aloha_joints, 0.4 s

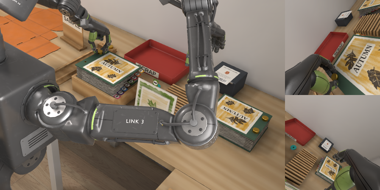R joints 117 69 -75 102 88 -96 33, 448 -355 1105, 0 1 -100, 100 -1 0, 96, tips 15 -12 123, 21 106 124, 4 106 125, -13 107 122, -28 104 102. L joints 114 38 -110 109 77 -53 52, 503 77 914, 0 -1 -100, -89 46 0, 13, tips 14 -33 124, 24 -61 125, 5 -60 124, -10 -42 56, -21 -40 52. Torso joints 300. Base. Camera -381 -715 1632, 66 43 -62, 59 -80 7
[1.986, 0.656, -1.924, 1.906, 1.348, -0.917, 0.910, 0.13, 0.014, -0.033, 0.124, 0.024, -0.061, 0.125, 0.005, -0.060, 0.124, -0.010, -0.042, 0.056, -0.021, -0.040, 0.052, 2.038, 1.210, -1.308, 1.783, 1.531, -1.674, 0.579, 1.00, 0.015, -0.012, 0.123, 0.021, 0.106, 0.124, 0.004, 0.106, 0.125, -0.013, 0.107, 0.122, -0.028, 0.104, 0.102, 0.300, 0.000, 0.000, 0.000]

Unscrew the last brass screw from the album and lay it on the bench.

[2.044, 0.406, -1.965, 1.866, 1.286, -1.369, 1.796, 0.00, 0.017, -0.046, 0.120, 0.022, -0.053, 0.123, 0.005, -0.055, 0.122, -0.011, -0.043, 0.056, -0.021, -0.041, 0.051, 2.039, 1.208, -1.308, 1.779, 1.531, -1.674, 0.577, 1.00, 0.015, -0.012, 0.123, 0.021, 0.106, 0.124, 0.004, 0.106, 0.125, -0.013, 0.107, 0.122, -0.028, 0.104, 0.102, 0.300, 0.000, 0.000, 0.000]
